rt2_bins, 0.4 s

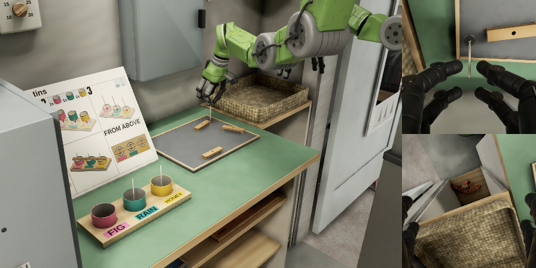R 426 -151 208, 0 0 -100, 20 98 0, 126, tips 18 -74 147, 18 74 147, -18 74 147, -18 -74 147. L 638 85 90, 30 6 -95, -20 98 0, 15, tips 18 16 146, 18 -15 146, -18 -16 146, -18 15 146. Base. Camera -443 909 624, 72 -53 -45, -59 -81 1

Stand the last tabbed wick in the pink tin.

0 128 128 128 128 128 128 0 128 128 128 128 128 128 128 128 128 128 128 128 130 128 123 127 127 130 233 128 127 129 128 129 128 128 130 128 128 127 128 128 128 128
